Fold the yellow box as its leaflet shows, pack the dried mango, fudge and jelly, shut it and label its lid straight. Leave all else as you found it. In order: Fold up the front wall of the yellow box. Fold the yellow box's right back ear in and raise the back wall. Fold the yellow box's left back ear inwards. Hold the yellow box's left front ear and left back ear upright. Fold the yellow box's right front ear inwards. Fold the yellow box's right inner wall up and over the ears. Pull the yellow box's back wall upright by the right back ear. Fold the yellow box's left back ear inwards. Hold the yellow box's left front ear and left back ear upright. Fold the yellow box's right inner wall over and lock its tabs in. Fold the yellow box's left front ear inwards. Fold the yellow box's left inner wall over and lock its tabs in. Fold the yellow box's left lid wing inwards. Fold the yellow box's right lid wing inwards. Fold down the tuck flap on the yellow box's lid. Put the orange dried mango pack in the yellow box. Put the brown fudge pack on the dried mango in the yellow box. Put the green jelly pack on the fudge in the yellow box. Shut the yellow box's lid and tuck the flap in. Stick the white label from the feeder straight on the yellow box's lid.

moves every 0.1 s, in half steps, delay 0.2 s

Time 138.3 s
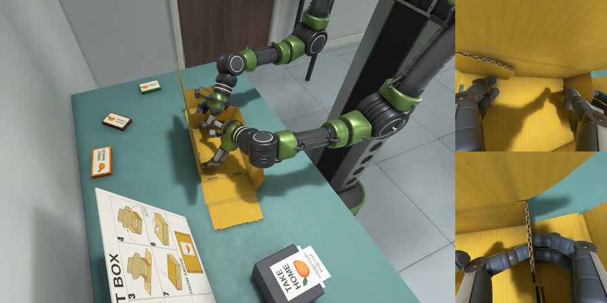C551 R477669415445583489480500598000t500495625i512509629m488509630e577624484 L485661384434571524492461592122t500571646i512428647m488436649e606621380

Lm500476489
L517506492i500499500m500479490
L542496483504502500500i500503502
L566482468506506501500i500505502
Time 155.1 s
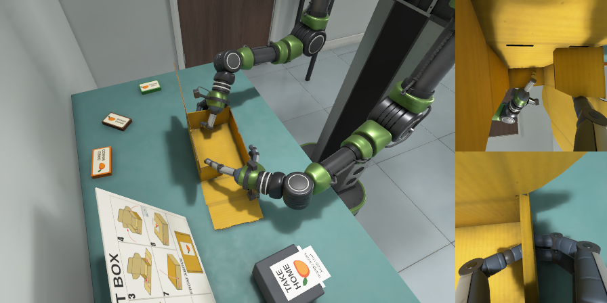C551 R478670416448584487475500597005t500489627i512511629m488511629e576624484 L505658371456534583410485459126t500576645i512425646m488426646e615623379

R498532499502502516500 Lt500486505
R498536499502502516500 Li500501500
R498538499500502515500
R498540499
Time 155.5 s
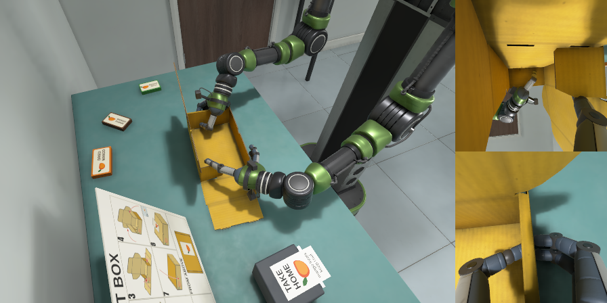C551 R477670416444582488476498597005t500488627i512511629m488511629e577624484 L505658371456534583410485459126t500576645i512426647m488426646e615623378

hold
hold
Lt500485505i500500501
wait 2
R498540499503504514500t500505498i500497499m500497499
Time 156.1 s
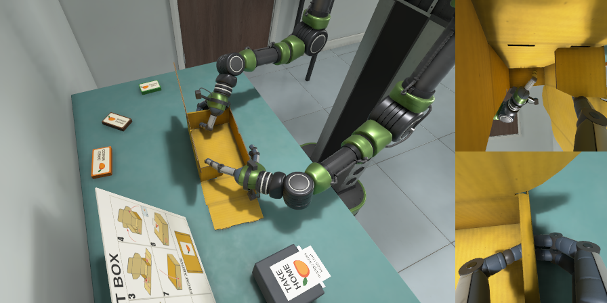C551 R477670416444582488477498597005t500488627i512511629m488511629e577624484 L505658371456534583410485459126t500575645i512426647m488426646e615623378

R498538499504504515500m500496499 Lt500486505i500501500
R498538499506506516500i500496499
R498538499508506517500
R498538499508508517500 Li500500499
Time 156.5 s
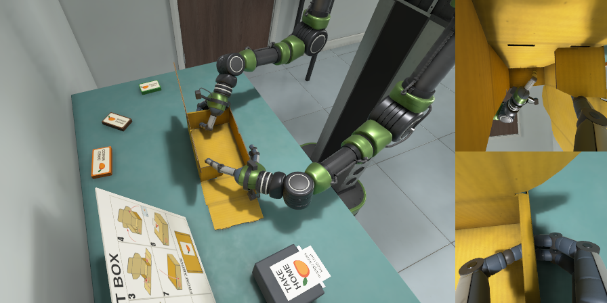C551 R477670416444582489477497597005t500489628i512511629m488510629e577624484 L505658371456534583410485459126t500575646i512427647m488426646e615623378

R498538499508508517500 Lt500486505
Li500499499
hold
hold
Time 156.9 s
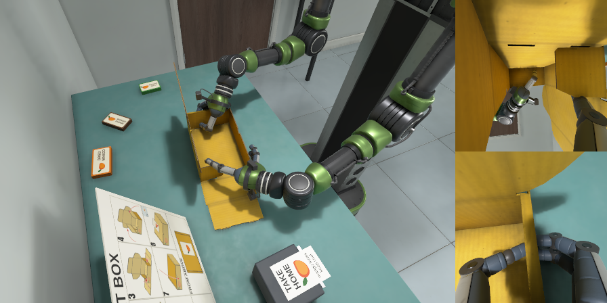C551 R477670416442581494480493598004t500490627i512511629m488511629e577624484 L505658371456534583410485459126t500575646i512427647m488426646e615623378

Lt500487505i500499500
hold
hold
hold
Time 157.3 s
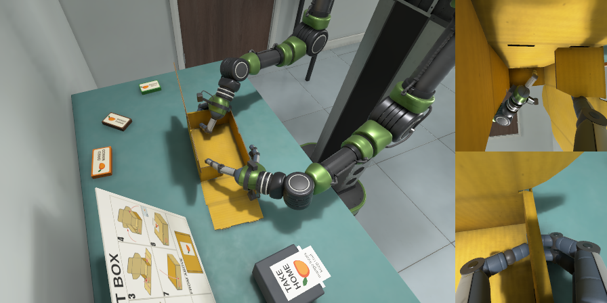C551 R477671416440580497483491598004t500491626i512512630m488512629e577624484 L505658371456534583410485459126t500575646i512425646m488426646e615623378

R499536502
R499538502494494504500
R499540502
R500542504 Li500501500
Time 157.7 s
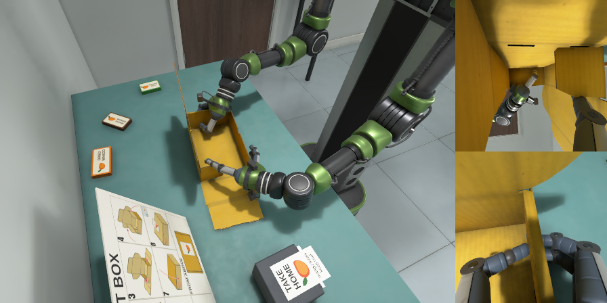C551 R477671416439579497483490598004t500491626i512512630m488512629e577624484 L505658371456534583410485459126t500575646i512425646m488426646e615623378

R500544504495492502500
R500544504
R500542504492490503500
Lt500486504
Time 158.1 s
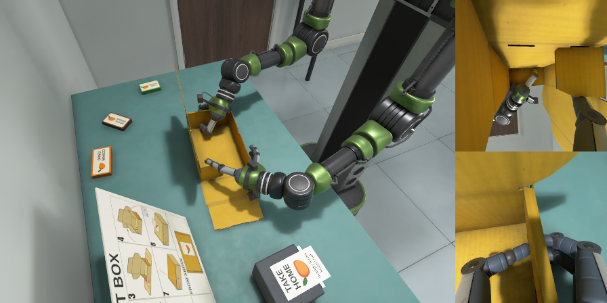C551 R477672415439579498483490598004t500492626i512513630m488513629e577624484 L505658371456534583410485459126t500575646i512426646m488426646e615623378

hold
hold
Lt500487504
hold
